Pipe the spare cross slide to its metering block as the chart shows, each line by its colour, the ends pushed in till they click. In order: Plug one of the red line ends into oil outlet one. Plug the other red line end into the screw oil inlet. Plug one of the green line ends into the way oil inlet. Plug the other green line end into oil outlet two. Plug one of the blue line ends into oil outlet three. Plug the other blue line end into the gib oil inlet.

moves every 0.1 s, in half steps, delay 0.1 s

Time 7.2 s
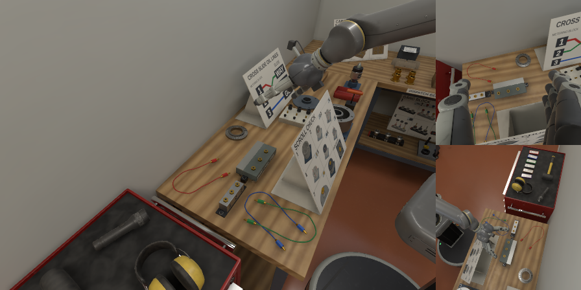C541 R547605437450577540573513567153t500408676i530590678m500590678r470590678e654518352

hold
Ri500503499r500503499
Ri500513494r500513494
Ri500520490r500520490
Ri500528483r500528483
Ri500522485r500522485
Ri500512491r500512491
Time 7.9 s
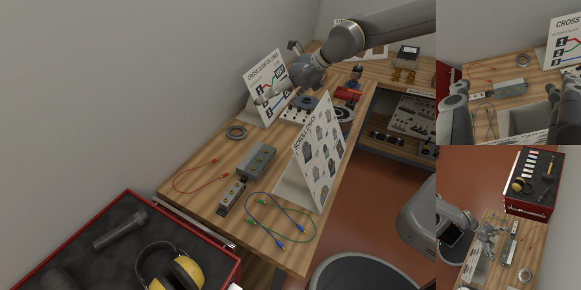C541 R547605437450577540573513567153t500407676i530615665m500590678r470615665e654518352

Ri500506495r500506495
hold
Rt500501500m500499500
R497504500500498497500t500509500i500502498m500491500r500502498
R492512501499498494500t500512500m500488500
R479526501498494490500t500511499m500489499
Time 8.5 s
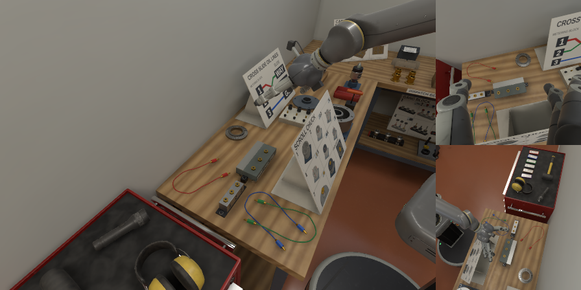C541 R546606437451578539573512567149t500412677i530623659m500584679r470623659e653518352

R466538503497490485500t500509499m500490499
R459548506495488481500t500508500m500489500
R458552504495486481500t500507500m500488500
R458552501494484479500t500507500m500488500
R457552499495484478500t500507500m500488500
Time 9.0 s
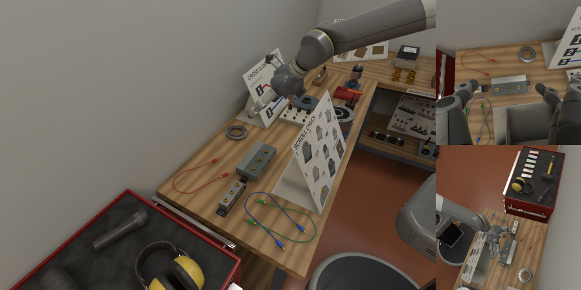C541 R537618438461587531567504574117t500426676i530622659m500566678r470622659e641521362

R457554499496482479500t500507500m500488500
R458554497496482479500t500508499m500488500
R460554496496480479500t500509500m500488498
R461554491498476477500t500509500m500488493
R462556490499474479500t500510500m500488487
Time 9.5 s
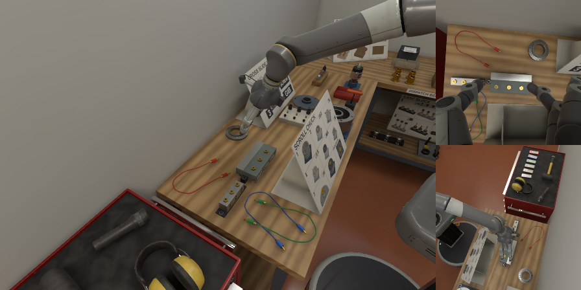C541 R526633437476595521552494585088t500436676i530622659m500548677r470622659e623530373

R462556487501474480500t500510500m500487485
R460556488501476483500t500510500m500489489
R459556490499478486500t500509498m500490494
R459556493500478487500t500511491m500491498
R460556496500478487500t500512487m500494500
